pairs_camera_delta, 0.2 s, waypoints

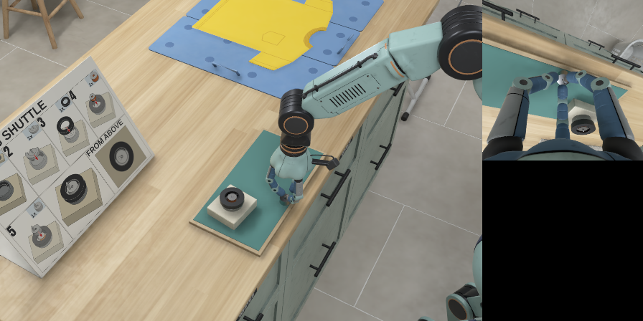R 112 74 1398, -1 68 73, -64 56 -52, 16, tips 0 -16 146, 14 8 147, -14 8 147. Base. Camera 1126, 0 -68 -74

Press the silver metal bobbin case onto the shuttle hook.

position x=+0 y=+3 z=+3 rotation rx=+0.0 ry=+0.5 rz=+0.7 thumb thumb_x=+0 thumb_y=+0 thumb_z=+0 index index_x=+0 index_y=+0 index_z=+0 middle middle_x=+0 middle_y=+0 middle_z=+0 | base forward=+0 left=+0 turn_left=+0.0
